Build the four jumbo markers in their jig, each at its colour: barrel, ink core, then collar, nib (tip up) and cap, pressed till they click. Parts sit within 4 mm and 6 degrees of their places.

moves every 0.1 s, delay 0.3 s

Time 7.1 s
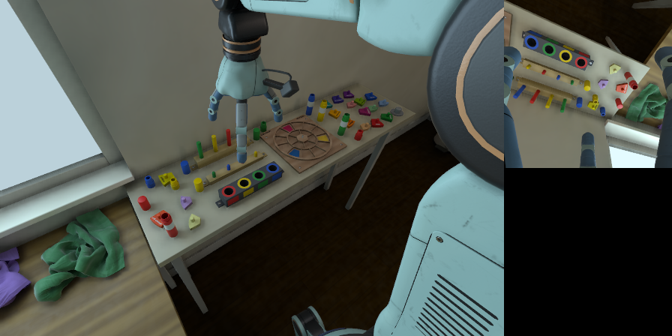C547 R496580351500600501412500453142t500418647i571541647m429541647e536511274

hold
B502498503
B507494510
B514488519
B521482528
B527477537
B532473544
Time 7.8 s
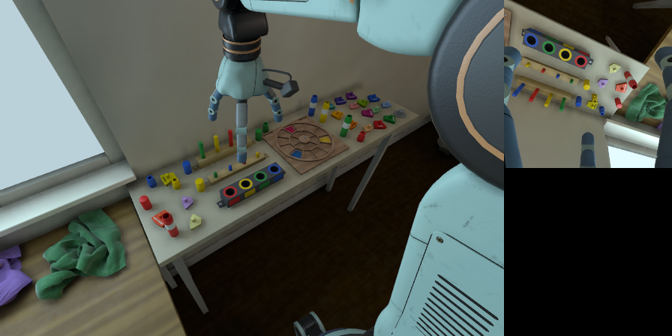C547 R496580352500600501412500453142t500418647i571541647m429541647e536510274

B536470549
B538469551
B540467554
B539468554
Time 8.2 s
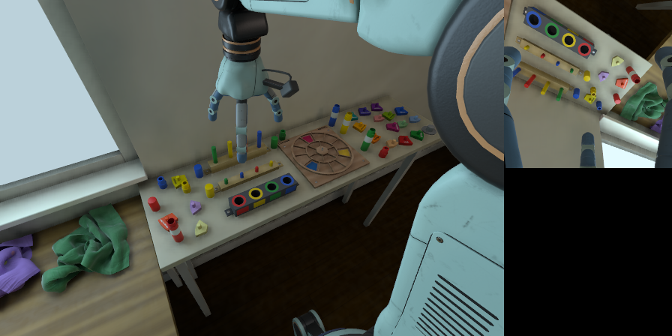C547 R496580351500600501412500453142t500418647i571541647m429541647e535511272

B537469552
B535471548
B531474543
B527478537
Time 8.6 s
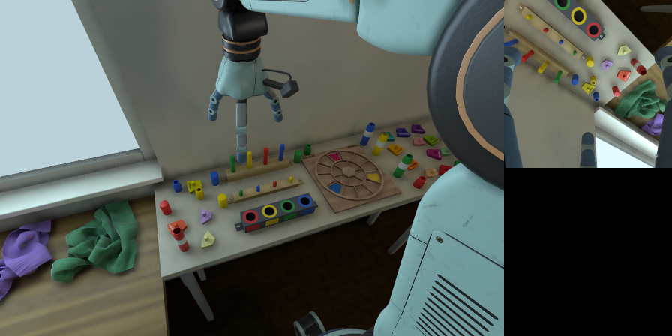C548 R495580351500600501412500453142t500418647i571541647m429541647e535511272

B521482529
B514488519
B506494509
hold
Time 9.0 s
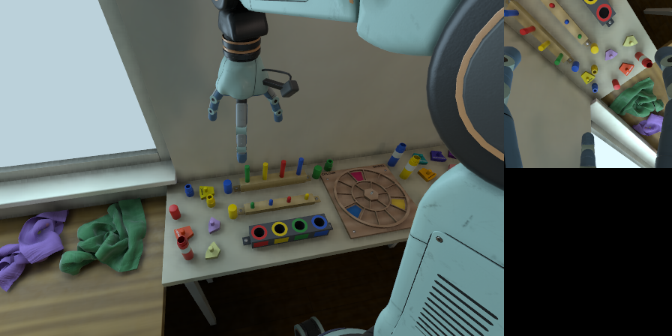C548 R495580351500600501412500453142t500418647i571541647m429541647e535511272

hold
hold
hold
hold
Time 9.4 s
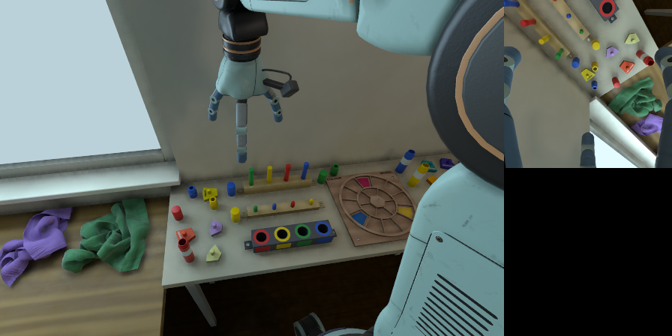C547 R496580351500600501412500453142t500418647i571541647m429541647e536511275

hold
Rt500501500i499500500m501500500
R498499498500503500500t500512500i490494500m510494500
R496499497500506500500
R493501494500510500500t500510499i491495499m509495499
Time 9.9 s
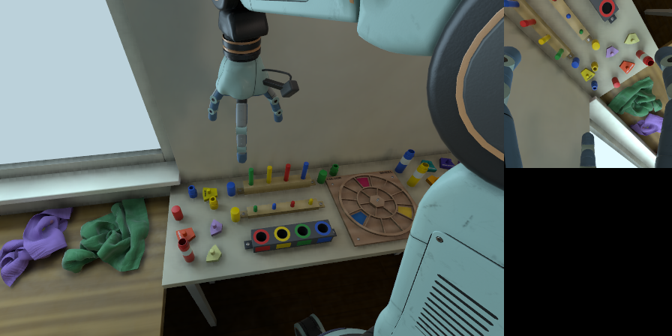C547 R496580351500600501412500453142t500418647i571541647m429541647e536511274

R491503492500513500500t500507499i491495499m509495499
R490505492500514500500t500506500i490495500m510495500
R489506491500515500500t500505500i490494500m510494500
R489507491500516500500t500506500i489494500m511494500
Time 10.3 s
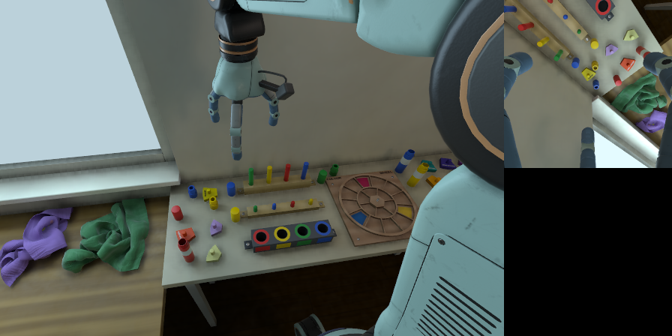C547 R494580350500600501408500462123t500430647i560535647m440535647e536510274

R490507491500515500500t500507500i490494500m510494500
R489507491500515500500t500508500i490494500m510494500
R489507491500515500500t500509500i490494500m510494500
R489509491500516500500t500509500i490494500m510494500
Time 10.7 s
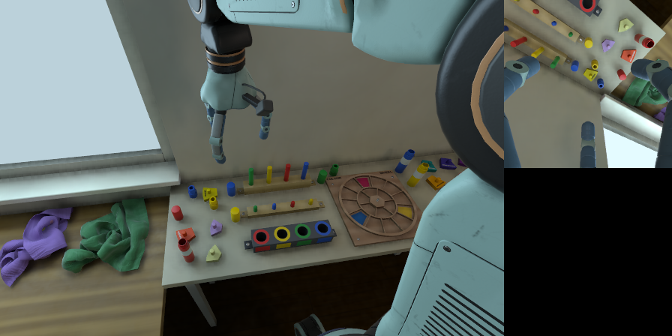C547 R489583346500600501401500484100t500438646i548528647m452528647e536510273

R489509491500516500500t500509500i490494500m510494500
R489509491500515501500t500511500i490494500m510494500
R489509491500515501500t500512500i491495500m509495500
R489510491500516500500t500512500i496497500m504497500
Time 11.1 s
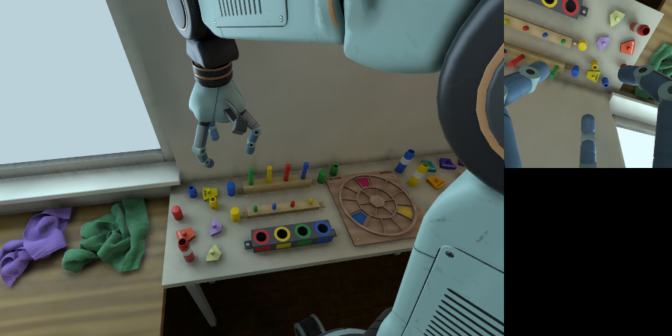C547 R484586342501600501400500508075t500448646i536521647m463521647e536510273

R490510491500516500500t500512500i497498500m503498500
R489511491500515500500t500505499i493496498m507496498
R489511491500515500500t500519493i474485487m526485487
R489512491499516500500t500507498i492496497m508496497
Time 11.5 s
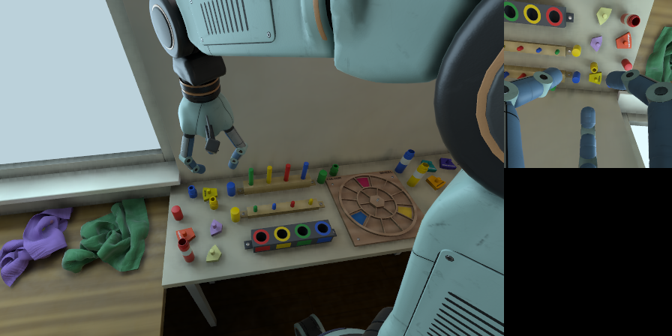C547 R479590338500600501405500531050t500462647i526515647m474515647e535510273

R490512491499516500500t500518493i483490490m517490490
R489512491500515501500t500493504i515509507m485509507
R489512491500515501500
R490513491500515500500i516509507
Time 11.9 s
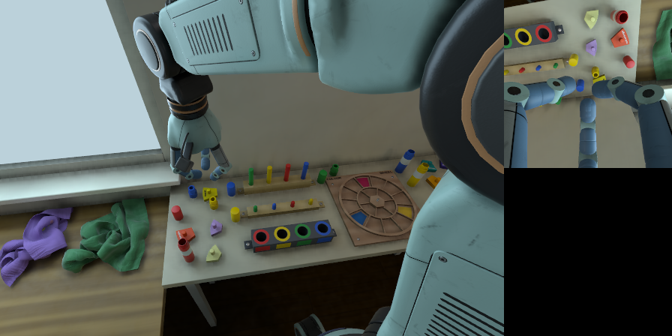C547 R475595334501600500415500553013t500479643i510506640m490506640e533511274

R489515491500516500500
R489516491500516500500
R489516491500515500500
R489516491500515500500
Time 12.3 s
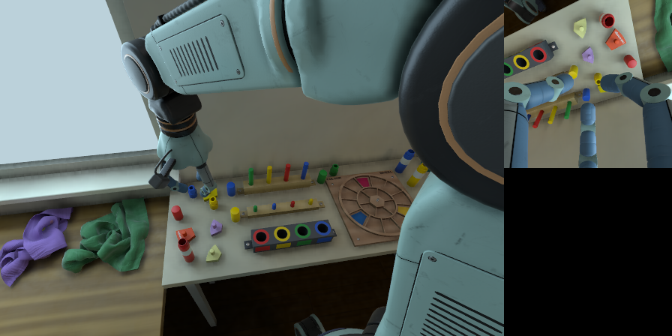C547 R470601330500600500430500571037t500473646i522513646m478513646e531511275

R490518491500515500500
R490520491500515501500
R489523491500515501500
R489527491500516500500
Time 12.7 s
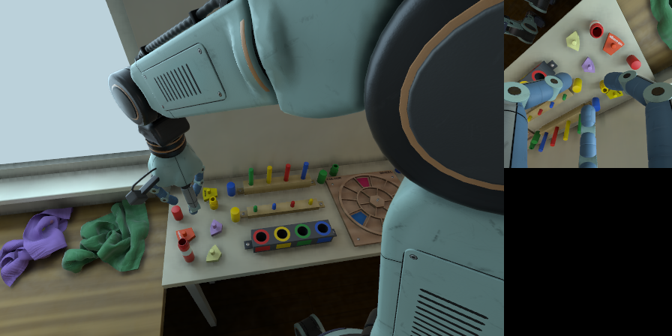C547 R465608326501600500450500586041t500472647i525514647m475514647e528513277

R490531491500515500500
R492532493500512500500
R494530495500509500500
R496524497
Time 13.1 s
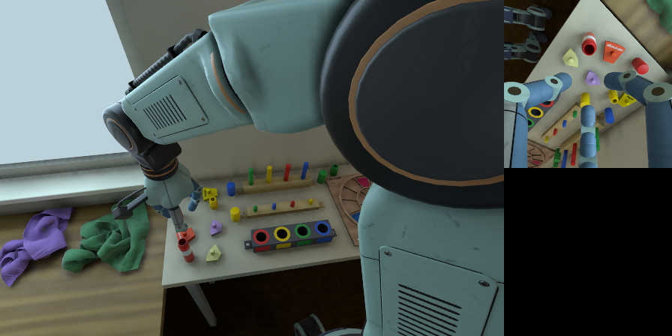C547 R460619322501600500471500596041t500472647i525514647m475514647e523514279

R499517498500502501500
R501509499
hold
hold
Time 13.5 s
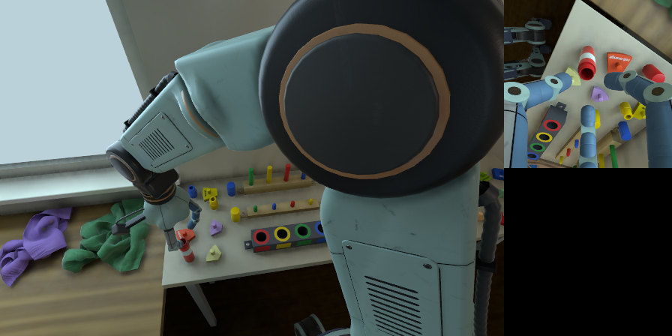C547 R457632319501600500485500599041t500472647i525514647m475514647e516518283

hold
R499506499
R499512499
R499517499
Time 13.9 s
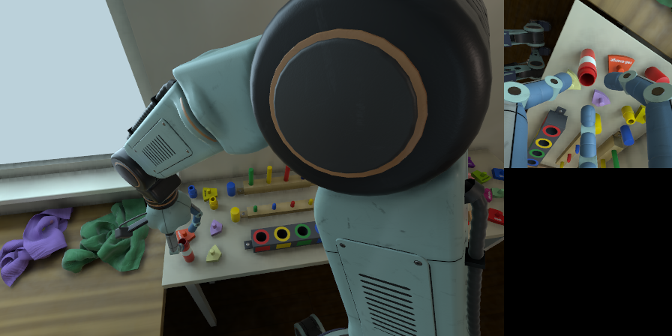C547 R457634319500600500486500599041t500472647i525514647m475514647e516518283

R500519499
R500518499
R500514500t500505500i496498500m505497500
R500509500
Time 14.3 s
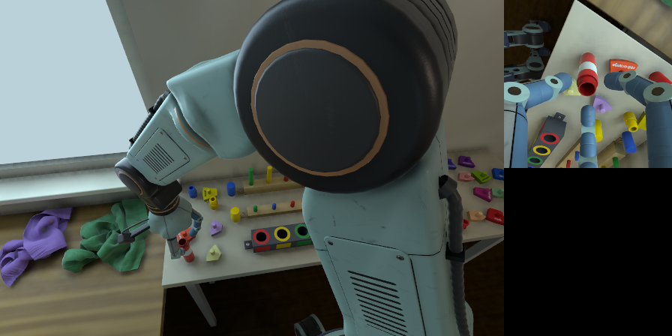C547 R457640319500600500486500599041t500472647i525514647m475514647e513520285

R500506500t500505500i495498500m505497500
Rt500505500i495497500m505497500
Rt500505500i496497500m505497500
Rt500505500i496497500m505497500
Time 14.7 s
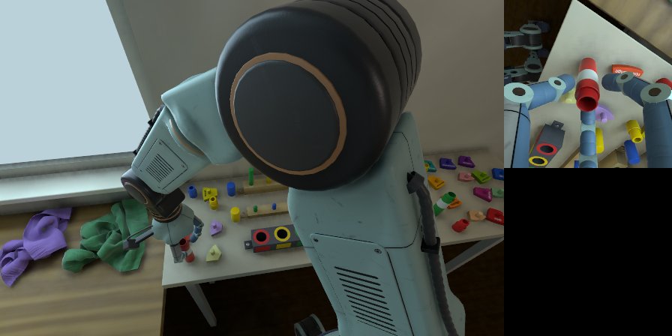C547 R457645319500600500486500599034t500475647i522513647m478513647e510522287

Rt500505500i495497500m505497500
Rt500502499i497499499m503498498
Rt500505497i493496496m508495495
R500499500t500508496i489494494m512493493
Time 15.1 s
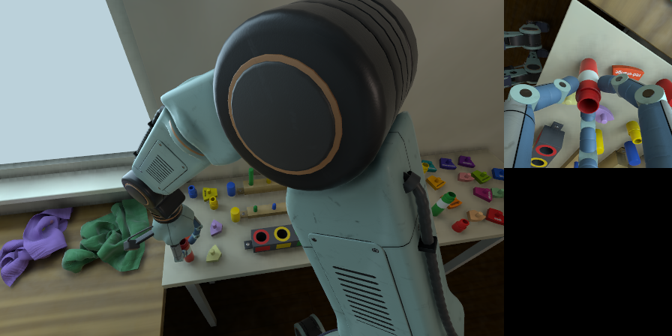C547 R457646319500600500486500599024t500481647i518510647m483510648e510522287

R501491500t500509496
R503481501
R512471503
R523466505
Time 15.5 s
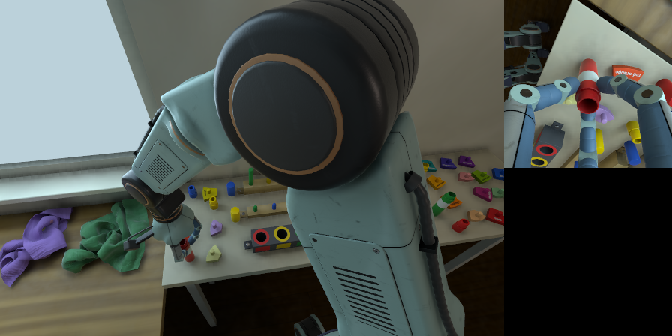C547 R457645319500600500486500599022t500481647i517509646m484509647e510522287

R535470507
R543479508
R546487510
R547493510
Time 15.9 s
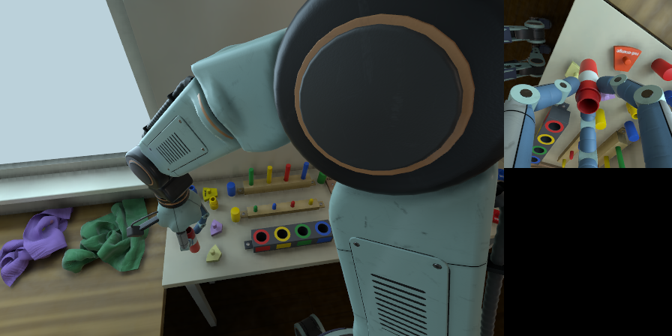C547 R464632320500600500486500599021t500481646i517509646m484509647e519517282

R548498510
R549502510
R545506509
R538509508
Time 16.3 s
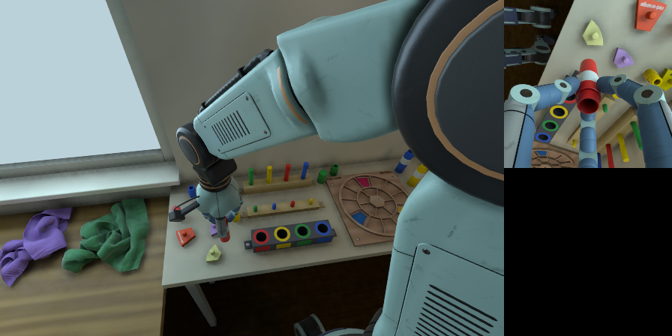C547 R485627325499600500486500599021t500481646i517510646m484509647e532512276

R527511506
R515512504
R506508502i490493494
hold
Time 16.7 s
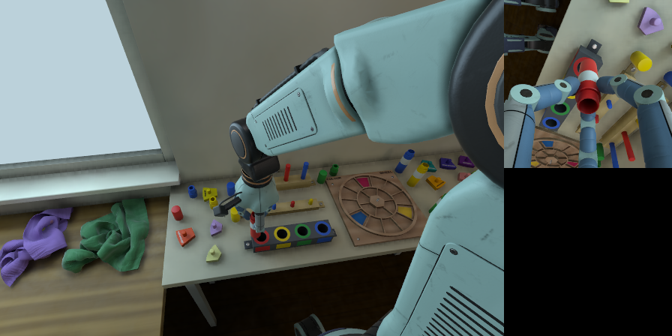C547 R503630328499600500486500599021t500481646i517510646m484509647e537510272

hold
Rt500506498i493496497m508496497
R500502500
R500505501499500499500t500506497
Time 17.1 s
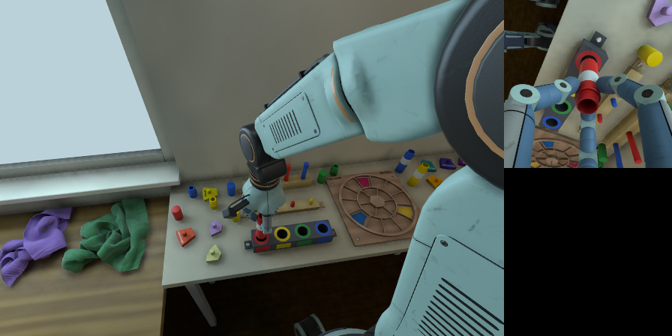C547 R506632329500600500486500599021t500481646i517509646m484509647e536510273

R500506501m508495496
R500505501
R500505500
R500505500
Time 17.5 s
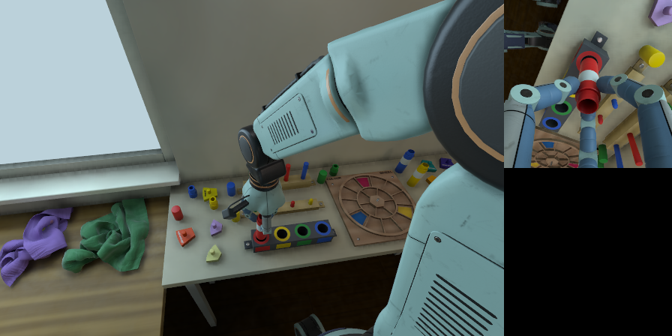C547 R506634329501600499486501599022t500481646i517509646m484509647e536511275

R500506500
R500506500
R500505500
R500505500
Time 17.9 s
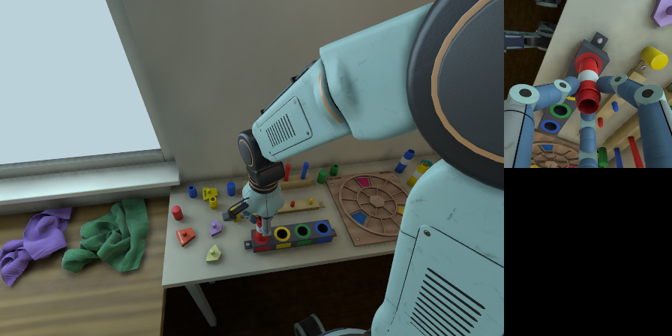C547 R506636329501600499486501599022t500481646i517509646m484509647e535511276

R500505500
R500505500
R500506500
R500506500
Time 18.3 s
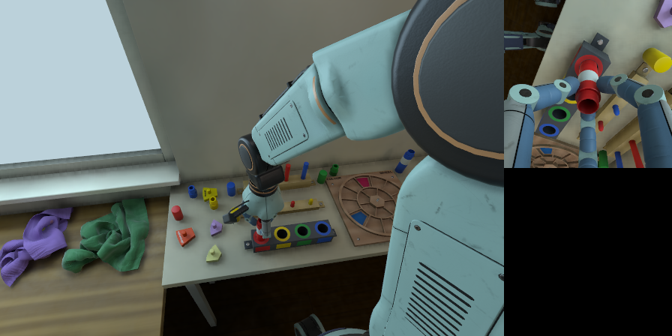C547 R506639329501600499486501599022t500481646i517509646m484509647e534512278

R500505500
R500505500
R500505500
R500505500
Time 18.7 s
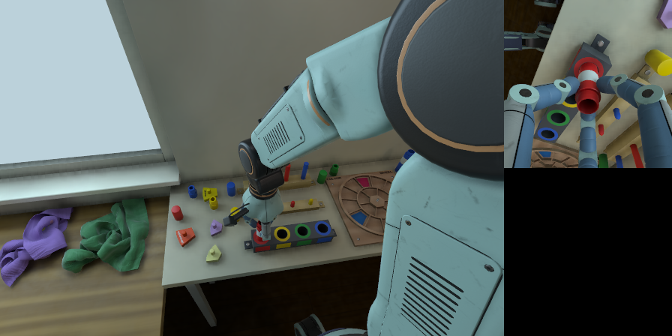C547 R506641329501600499486501599022t500481646i517509646m484509647e533513280

R500506500
R500506500
hold
R500500500500500501500
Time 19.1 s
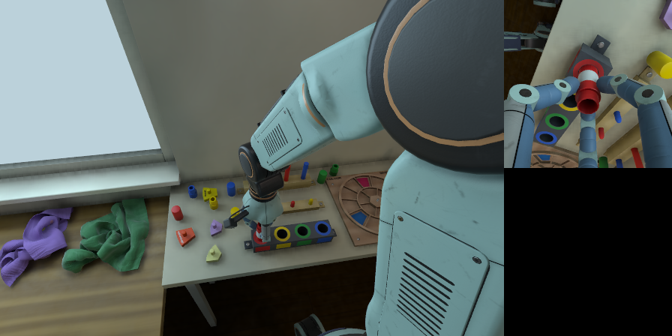C547 R506644329501600499486501599022t500481646i517509646m484509647e532513282

Rt500507497i492495496m509495496
hold
Rt500505498i494496497m506496497
Rt500502499i498499499m502499499
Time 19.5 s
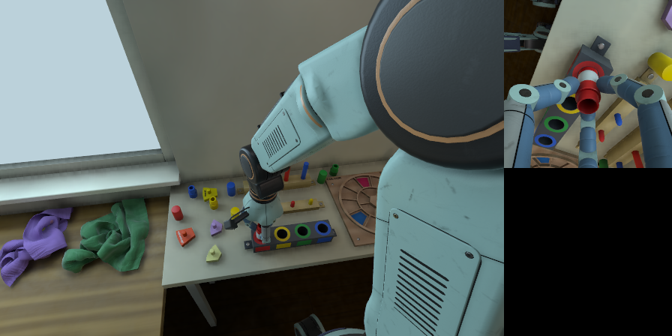C547 R506645329500600499486501599022t500481646i517509646m484509647e531514283

R500499499t500499500i501501500m499501500
R500498500t500497500i503502500m497502500
R500496500t500495500i504502500m496502500
R500488500t500491500i507504500m492505500
R502478501t500494500i505503500m494504500
R515473508m496502500
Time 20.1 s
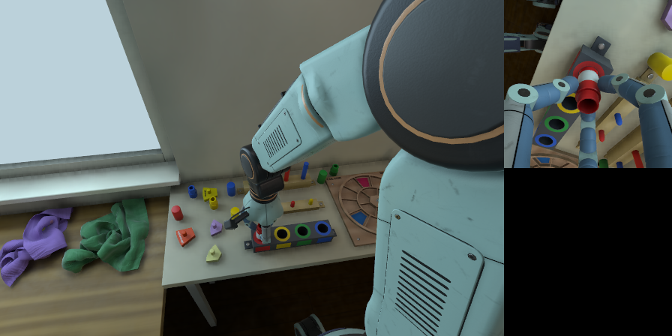C547 R506644329500600499486501599025t500479646i518510646m482510647e531513282

R529475515500502500500
R539481521500503500500
R544488524500503499500
R546492526500503499500
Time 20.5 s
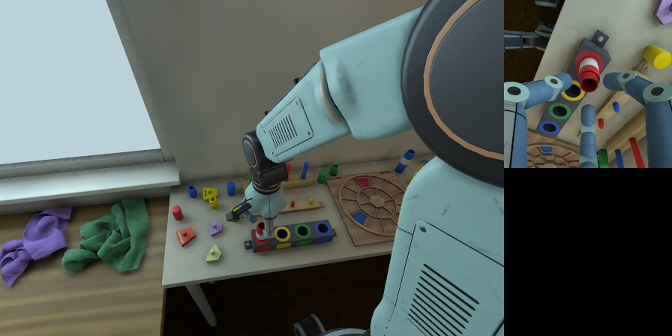C547 R509636331500600499486501599040t500472646i524514646m476514647e535511276

R547495526500503499500
R548496525500503499500
R548496526500503499500
R548497526501503499500
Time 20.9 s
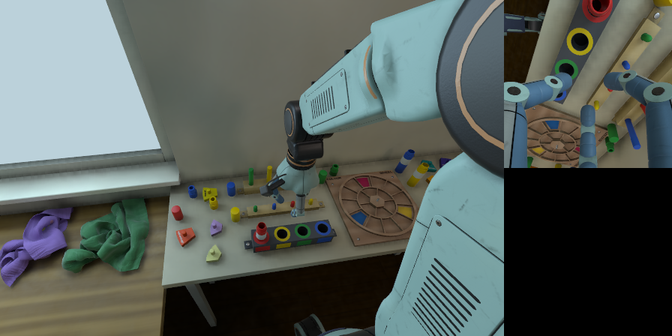C547 R527629341500600499490501600040t500472646i524514646m476514647e538511276

R548499526501503499500
R548499526500503499500
R549499526500503499500
R549500526501503499500
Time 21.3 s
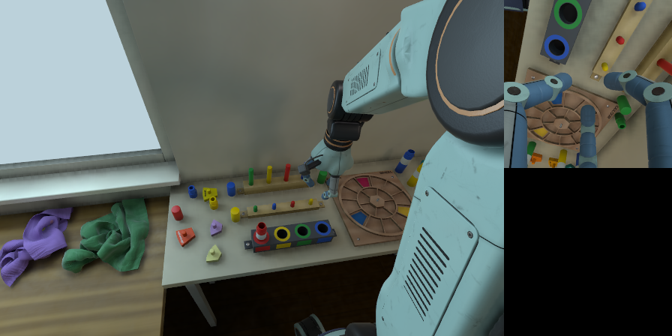C547 R548627352500600499495501600040t500472646i524514646m476514647e541513283

R547500526501503499500
R547500526500503499500
R548501526500503499500
R548502526501503499500
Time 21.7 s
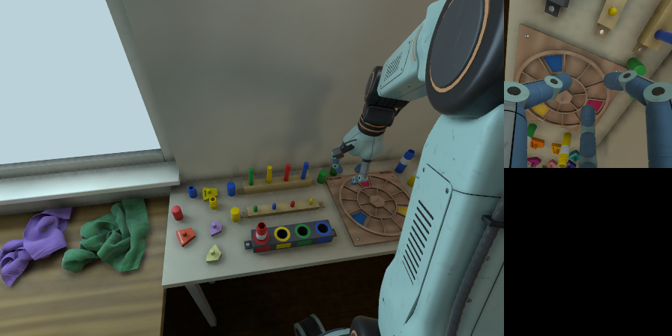C547 R570627363500600499499501600040t500472646i524514646m476514647e547517294

R548503526501504499500
R547503525
R547503525501503500500
R547505525501504500500
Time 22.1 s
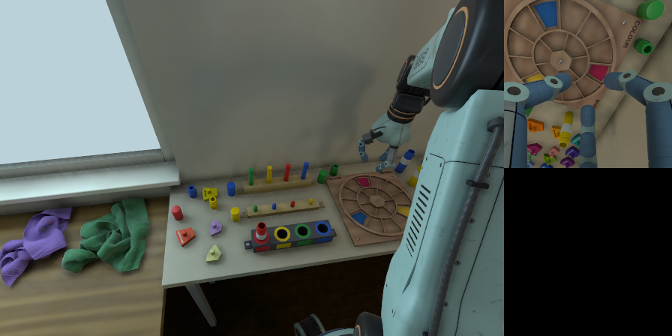C547 R591627375500600499504501600040t500472646i524514646m476514647e557524306

R547506526501503499500
R543508524500502499500
R539510521500503499500
R529512515
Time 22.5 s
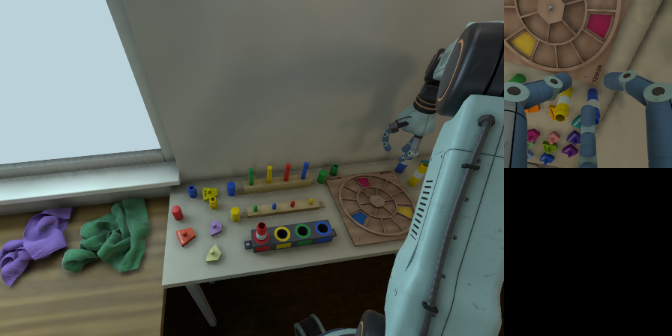C547 R613628386499600500509501600040t500472646i524514646m476514647e570536316

R517511509
R507506504
hold
hold
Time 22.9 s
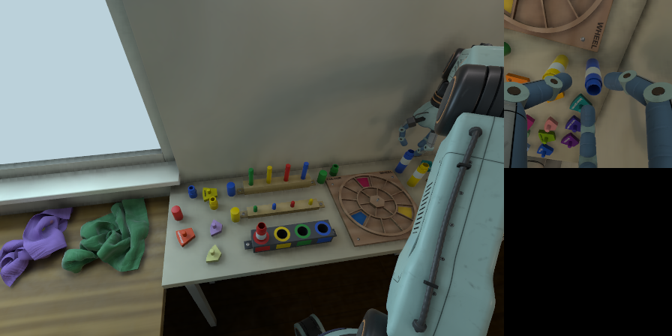C547 R629633394500600499513501599040t500472646i524514646m476514647e582551324

R500500500
R500501501
R501503502
R501506503
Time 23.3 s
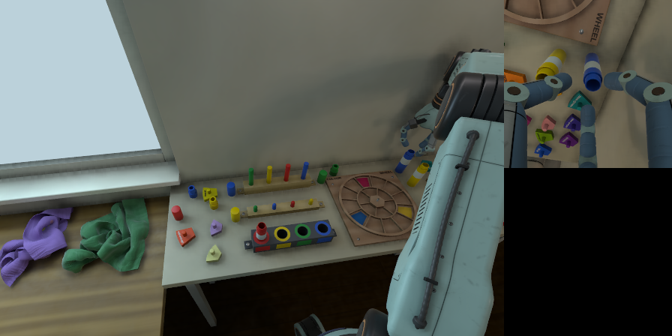C547 R631634396500600500513500599040t500472646i524514646m476514647e583553325

R501509504
R501511504
R501515503
R501516502
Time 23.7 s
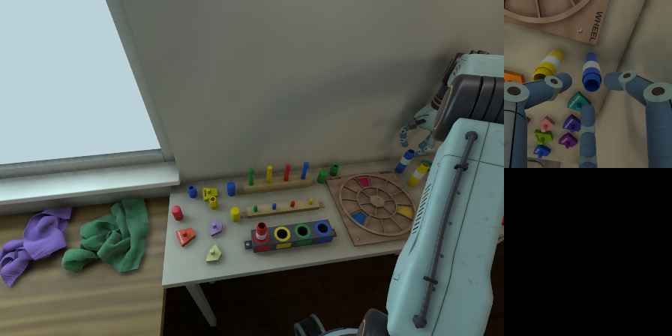C547 R631635396501600500513500599040t500472646i524514646m476514647e584554326

R500515501501501500500
R500513500t500504500i496498500m505497499
R500509500500500500500
R500506500t500504500i496498500m505497500
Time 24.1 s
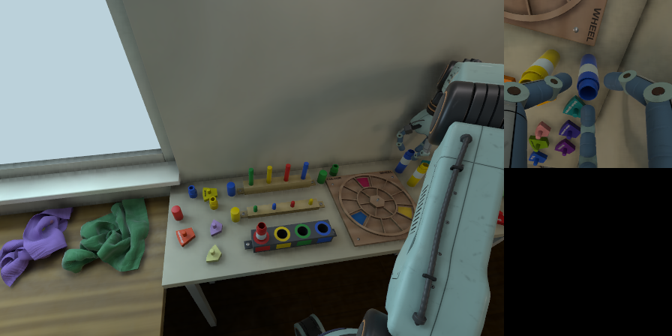C547 R632641398501600500513500599040t500472646i524514646m476514647e585558328

Rt500504500i496498500m504498500
Rt500504500i496498500m504498500
Rt500504500i496498500m504498500
Rt500504500i496498500m504498500
